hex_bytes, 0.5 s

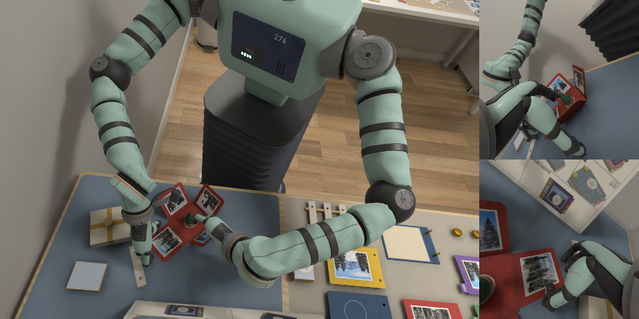R -114 721 255, 19 95 23, -10 25 -96, 32, tips 13 8 92, 13 70 93, 5 36 62. L 18 675 269, -19 97 18, 70 26 -67, 81, tips 13 16 100, 17 -84 106, 4 -87 105. Base. Camera 1528, 10 80 59, 99 -13 0

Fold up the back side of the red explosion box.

8008008008008008009488008008008008008008008008008017617EC95D80B8021A87FE79B82E80A82080D801861801800800800
